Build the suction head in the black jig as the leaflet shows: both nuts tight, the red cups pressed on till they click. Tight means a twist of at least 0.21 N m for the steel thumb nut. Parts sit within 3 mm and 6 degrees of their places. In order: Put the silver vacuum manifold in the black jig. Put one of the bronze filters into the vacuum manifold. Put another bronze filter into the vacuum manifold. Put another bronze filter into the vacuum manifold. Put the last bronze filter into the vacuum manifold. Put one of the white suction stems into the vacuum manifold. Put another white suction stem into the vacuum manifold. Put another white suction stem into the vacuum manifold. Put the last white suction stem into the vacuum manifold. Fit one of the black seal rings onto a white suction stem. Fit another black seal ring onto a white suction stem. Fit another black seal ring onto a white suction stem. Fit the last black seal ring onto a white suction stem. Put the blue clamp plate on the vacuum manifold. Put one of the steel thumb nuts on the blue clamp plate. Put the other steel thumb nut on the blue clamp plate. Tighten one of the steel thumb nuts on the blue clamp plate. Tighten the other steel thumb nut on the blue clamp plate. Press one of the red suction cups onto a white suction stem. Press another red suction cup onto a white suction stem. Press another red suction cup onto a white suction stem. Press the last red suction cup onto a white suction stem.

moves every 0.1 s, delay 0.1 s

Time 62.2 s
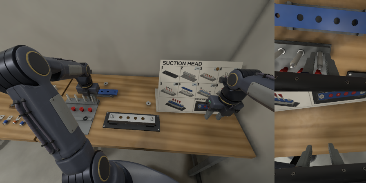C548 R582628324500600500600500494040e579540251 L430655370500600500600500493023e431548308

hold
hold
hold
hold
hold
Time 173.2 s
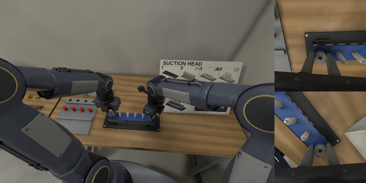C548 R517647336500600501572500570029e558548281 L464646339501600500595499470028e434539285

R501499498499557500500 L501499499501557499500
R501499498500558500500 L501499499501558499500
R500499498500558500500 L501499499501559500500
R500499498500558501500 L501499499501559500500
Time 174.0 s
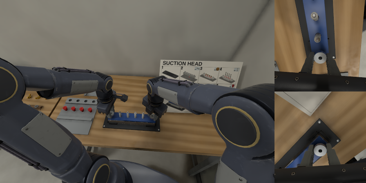C548 R518647336500600501565501424029e543545275 L463646340501600499464500407028e434539286

R500499498500558501500 L501499499502558500500
R499499498500558500500 L501499499502559499500
R499499499500558500500 L501499498501559499500
R499499499500557501500 L501499498501558499500
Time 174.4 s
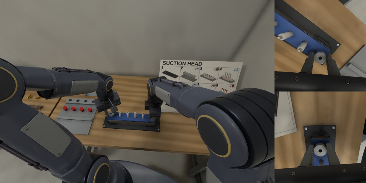C548 R518647336500600501489501401029e535545272 L463647340501600500407500463028e434539286

R500499499500555501514 L501499498501555499515
R500499499500536500510e482504496 L501499498501536499511
R500499499500513500500
hold
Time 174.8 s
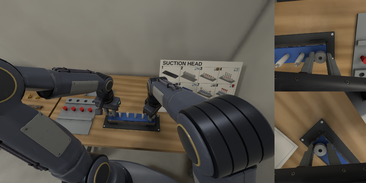C548 R517647336500600500433500426039e527546270 L464647340501600500403501525028e433539286

hold
R501500499500500500500
R500500499500496500500 L500500499500496500500
R500500499500477500500 L500500499500477500500
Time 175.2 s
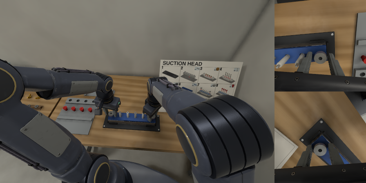C548 R518647336500600500433500426039e526546270 L464647339501600500403501525039e433539286

R501499499500456500500 L501499499499456500500
R501499499500445500500 L501499499499445500500
R501499499501442500500 L501499499499443500500
R500499499501443500500 L500499499500443500500
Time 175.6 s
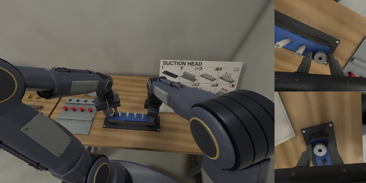C548 R517647336500600500488500401039e532545272 L464647340501600500407501464039e433539286

R500499499500444500500 L500499499500443500500
R500499499500443500500 L501499499499443500500
R501499499500443500500 L501499499499443500500
R501499499500442500500 L500499499499442501500
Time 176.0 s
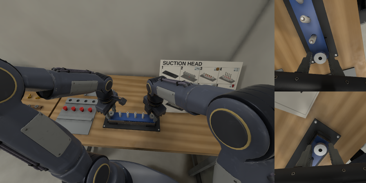C548 R517647336500600500564501423039e541545274 L464647340502600500462501408039e434539286

R501500499500442500500 L500499499499442501500
R500500499500442500500 L501499499499442500500
R500499498501442500500 L501500499500441500500
R500499498501443500500 L500500499500442500500
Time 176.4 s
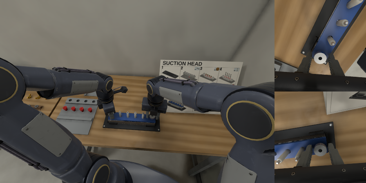C548 R517647336500600500600500496039e549546278 L464647340501600500543499410039e434539286

R501499499500443500500 L500499498499443500500
R501500499500442499500 L501499498499442500500
R501500499500443500500 L501499499499442500500
R500500498500442500500 L500499499500442500500
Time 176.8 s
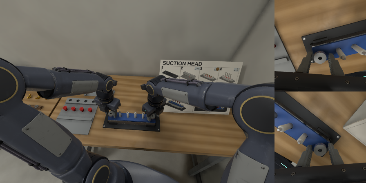C548 R517647336500600501571500570039e556548281 L464647339501600500595499469039e434539286

R501499499500443500500 L500499499500443500500
R500499499501442500500 L500499499499442500500
R500499499501442500500 L501499499499442500500
R500500499501441500500 L501499499499441500500
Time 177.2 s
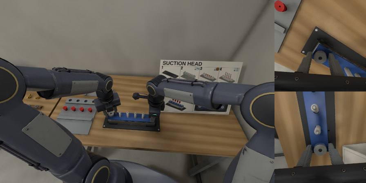C548 R517647336499600500499500600039e563551284 L464647340501600499588499548039e434539286

R501500499500441500500 L500500499500441500500
R501499499500443500500 L500500499500442500500
R500499499500442500500 L501499499500442500500
R500499499501443500500 L501499499499443500500
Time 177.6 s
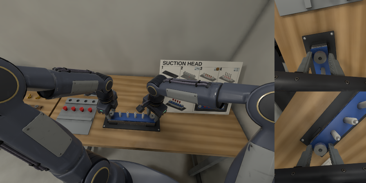C548 R518647336499600500432500573039e569555287 L464647340501600500533500595039e434539286

R500500499501443500500 L500499499499443500500
R500500498501443500500 L500499499499443500500
R500500498500446500500 L500499499500445500500
R501499499500466500500 L501499499500465500500
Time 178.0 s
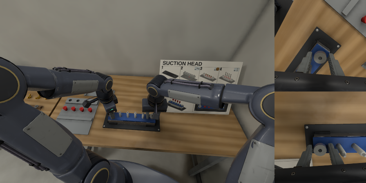C548 R517647336499600501400499491039e575559290 L464647340501600499445501584039e435539286

R501499499500486500500
R500499499
R500499499500500500479 L500500498500500500479
hold
L500499499
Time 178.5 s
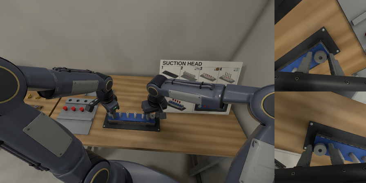C548 R517647336499600500405499470039e577561291 L464647340501600500429501570039e435539285

hold
hold
hold
hold
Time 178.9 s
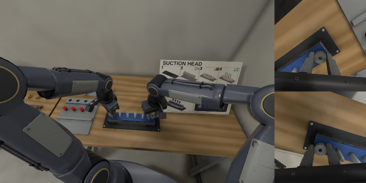C548 R517647336499600500405499470029e577561291 L464647340501600500428501570028e435539285

hold
R500500499500523500500 L501499499500523500500
R500500499500546500500 L501499499501546500500
R500500499500557500500 L500499499501557500500
R500500499500558500500 L500499499501558500500
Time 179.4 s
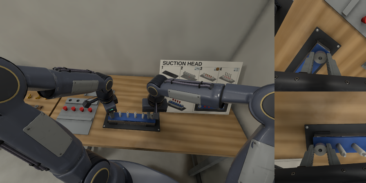C548 R517647336499600500400499510029e575559290 L464647340501600500462501593028e435539286

R500500499500558500500 L500499499501558500500
R501500499500557500500 L500499499501557500500
R501500499500558500500 L501499499502558500500
R501500499500558500500 L501499499502558499500
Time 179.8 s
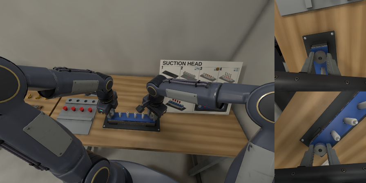C548 R517647336500600501440499580029e569554287 L464647340501600499542501591028e435539286

R501500499500558500500 L501499499501558499500
R501500499500558500500 L501499499501558500500
R501500499500558501500 L501499499501558500500
R500500499500558501500 L501500499501559499500
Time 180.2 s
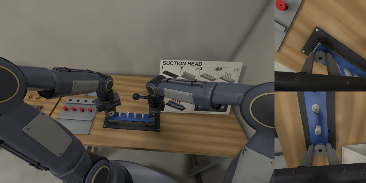C548 R517647336500600501518499598029e563551284 L464647340501600499595500531028e434539286

R500500499499557500500 L501500499501557499500
R500500498499557500500 L501500499501557499500
R500500498500558501500 L501500499501558499500
R500500498500557501500 L501500499501557499500
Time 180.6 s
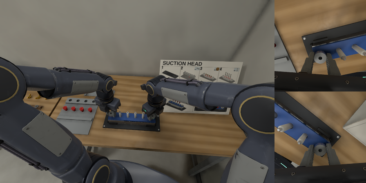C548 R517647336500600501584500554029e556548281 L464647340501600499588499452028e434539286

R500500498500558501500 L501499499501558499500
R500500498499557501500 L501499499501557499500
R500500498499558501500 L501499499501558499500
R500500498500558501500 L501499499501558500500
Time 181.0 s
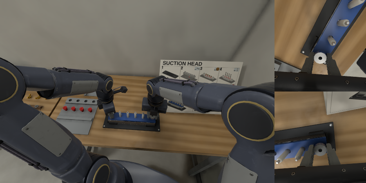C548 R518647336500600500597500476029e549546277 L464647339501600499525499403028e434539286

R500500498500558500500 L501499499501559500500
R500500499500558500500 L501499499501559499500
R500500499500558501500 L501499499501558499500
R500500499500557501500 L501499499502557499500
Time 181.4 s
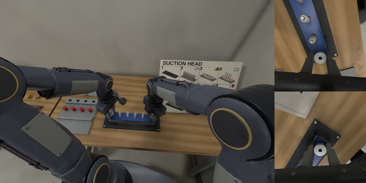C548 R518647336500600500547500412029e541545274 L464647340501600499444500417028e434539286

R500500499500557500500 L501500499502557499500
R500500499500558500500 L501500499502558499500
R500500499500558500500 L501499499501558499500
R500500499500553500515 L501499499501554499514
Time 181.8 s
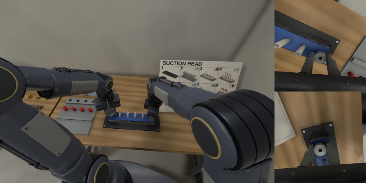C548 R518647336500600500468500405029e532545272 L464647340501600500401501483028e433539286

R500500499500535500510 L501499499501535499511
L501499499501514499500
hold
R501499499500500500500 L501499498500500500500
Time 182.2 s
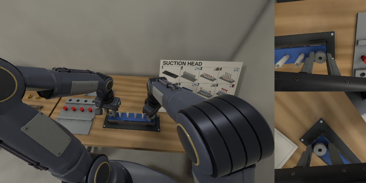C548 R517647336500600500432500426039e527546270 L464647340501600500403501525032e433539286

hold
R501499499500496500500 L500500499500496500500
R501500498500477500500 L500500499500477500500
R501500498500456500500 L500499499500456500500
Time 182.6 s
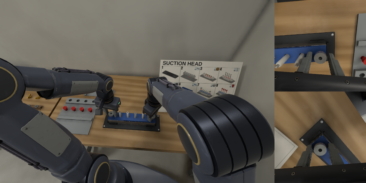C548 R518647336500600500436500423039e527546270 L464647340501600500402501520039e433539286

R501499499500445500500 L501499499500445500500
R500499499500443500500 L501499499499443500500
R500499499501443500500 L501499499499443500500
R501499499501442500500 L500499499499442500500
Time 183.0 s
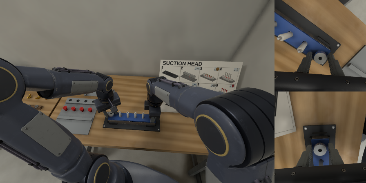C548 R517647336500600500507500400039e535545273 L464647340501600499415501447039e433539286

R501499499500441500500 L500499499500441500500
R501500499500443500500 L501499499500442500500
R500499499500442500500 L501499499499442500500
R500499499500442500500 L500500498499442500500
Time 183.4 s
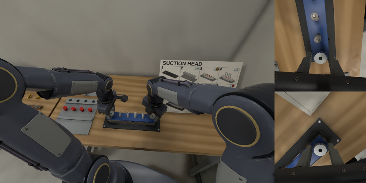C548 R518647336500600501578501438039e543545275 L464647340502600500482500402039e434539286

R500500499500442500500 L500500499499442500500
R501500499500442500500 L501499499499442501500
R501499498500442500500 L501499499499442500500
R501499499500443500500 L500499499500442500500
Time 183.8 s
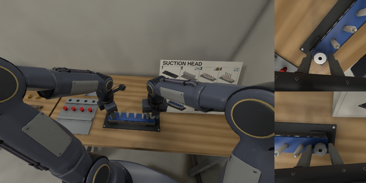C548 R517647336500600500599500516039e551547279 L464647340501600500560499420039e434539286

R500499499501443500500 L500499499500442500500
R500500499501442500500 L500499498499442500500
R500500499501442500500 L501500498499442500500
R501500499500443499500 L501499499499442500500
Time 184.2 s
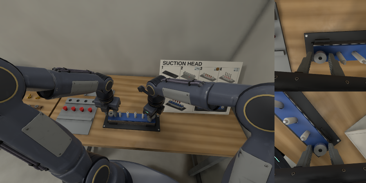C548 R517647336499600501556500583039e559549282 L463647339501600500599499490039e434539286

R501499498500442499500 L501499499499442500500
R500499499500443500500 L500499499499443500500
R500499499500442500500 L500500499500442500500
R500500499501442500500 L500499499500442500500
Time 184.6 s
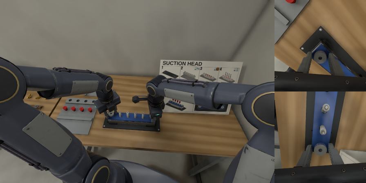C548 R517647336500600500477500597039e565552285 L464647340501600500575499566039e434539286

R500500498501443500500 L500499499499443500500
R500500499500443500500 L501499499499443500500
R501499499500443500500 L501500499499442500500
R501499499500443500500 L500499499500442500500
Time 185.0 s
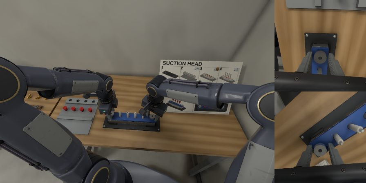C548 R517647336500600500413500550039e571556288 L464647340501600500503500600039e435539286

R500499498501442500500 L500499498500442500500
R500500499501445500500 L501499499500446500500
R501500499500466500500 L500499499499466500500
R501500499500486500500 L500499499499485500500
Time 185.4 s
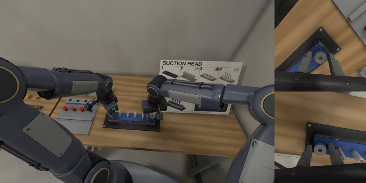C548 R517647336500600501403500475039e576561291 L464647340501600500432501573039e435539285

R500499499
R500499499500500500479 L501500499501500500479
hold
hold
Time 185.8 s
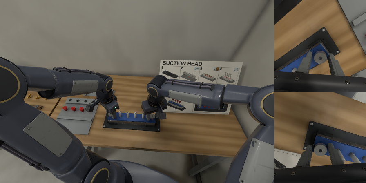C548 R517647336500600500405500470037e577561292 L464647340502600500428501569039e435539286

hold
hold
hold
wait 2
R500499499500523500500 L500499498500523500500
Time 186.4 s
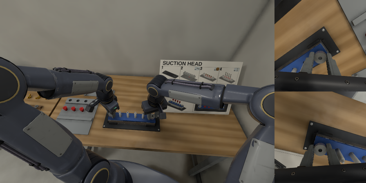C548 R517647336500600500405500470029e577562292 L464647340501600500428501570028e435539286

R500499499500546500500 L500499498500546500500
R500500499500556500500 L500499498501556500500
R500500499500558500500 L500499499501558500500
R500500499500558500500 L500499499501558500500
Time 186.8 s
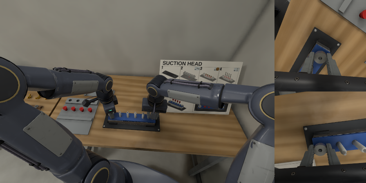C548 R517647336500600500402500521029e573558290 L464647340502600500471501596028e435539286

R500499499500558500500 L500499499501559500500
R500499499500557500500 L500499499501558500500
R500500499500557500500 L500499499502557500500
R500500499500558501500 L500499499502558500500
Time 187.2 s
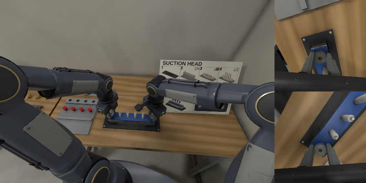C548 R517647336500600500448500586029e567554286 L464647339501600499551500586028e434539286

R500500499500557501500 L500499499502557500500
R500500499500557500500 L500499499501557499500
R500500499500558500500 L500499499501558499500
R500500499500558500500 L501499499501558500500
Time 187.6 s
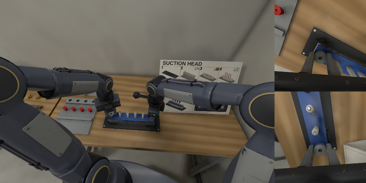C548 R517647336500600501528499596029e561550283 L464647339501600500598499521028e434539286

R500500498500558501500 L501499499501558500500
R500500498500558501500 L501499499501559499500
R500500498499557501500 L501499499501557499500
R500500498499558501500 L501499499501558499500
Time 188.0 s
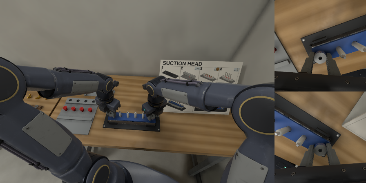C548 R518647336500600501584500554029e555547280 L464647339501600499588499452028e434539286

R500500498499557500500 L501499499501558500500
R500500498500558500500 L501499499501559500500
R500500499500557501500 L501499499501557500500
R500500499500557501500 L501499499501557499500
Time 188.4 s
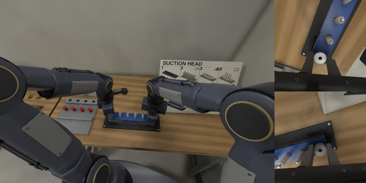C548 R518647336500600500594500465029e547546277 L463647339501600499513499401028e434539286

R500500499500558500500 L501499499501558499500
R500500499500557500500 L501499499502557499500
R500500499500558500500 L501499499502558499500
R500500499500558501500 L501499499501558499500
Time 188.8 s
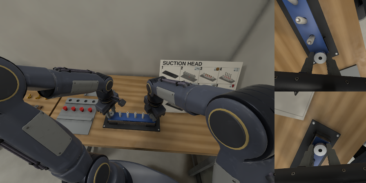C548 R518648336500600500538500408029e539545274 L464647340501600499437500422028e434539287

R500500499500559501500 L501499498501559500500
R500500499500559500500 L501499498501559499500
R500499499500554500515 L501499498501555499515
R500499499500535500510 L501499498501535499511
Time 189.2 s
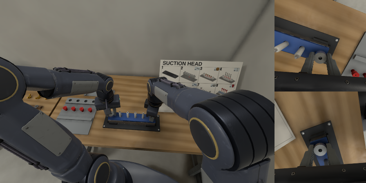C548 R518648336499600500468500405029e531546271 L464647340501600499401500483028e433539287

L501499498501514499500
hold
L501499498500500500500
L500499499
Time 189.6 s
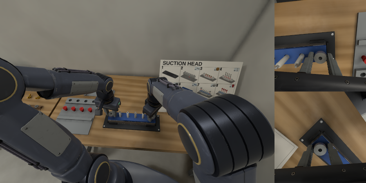C548 R517648336500600500432500427036e527546270 L464647340501600500403501525032e433539286

R501500499500496500500 L500499499500497500500
R501500499500477500500 L500499499500481500500
R501500498500456500500 L501499499500464500500
R501499499501446500500 L501500499499455500500
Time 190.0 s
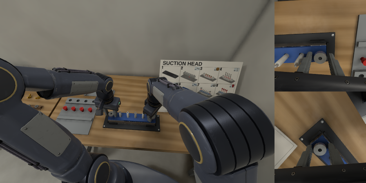C548 R517648336500600500442500418039e529546271 L464647340501600500401501515039e433539286

R501499499501443500500 L500500499499453500500
R501499499500442500500 L500499499500452500500
R501499499500442500500 L501499499500452500500
R500499499500442500500 L501499499499453500500
